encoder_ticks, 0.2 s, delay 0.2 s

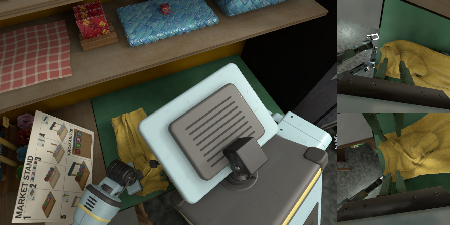R joints 114 7 -92 123 65 -76 51, 332 101 74, 17 36 -92, 92 -40 1, 12. L joints 107 55 -79 130 -90 88 144, 386 192 81, -5 -14 -99, 94 -35 0, 31. Torso joints 371. Base. Camera 127 216 980, 40 -33 -86, -70 -72 -4
3340,2129,998,3442,2787,1181,2627,12,3268,2672,1149,3525,1021,3054,3686,31,371,0,0,2048

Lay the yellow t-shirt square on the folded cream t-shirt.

3381,2071,1021,3336,2964,1090,2557,12,3282,2685,1148,3528,1018,3090,3650,31,371,0,0,2048
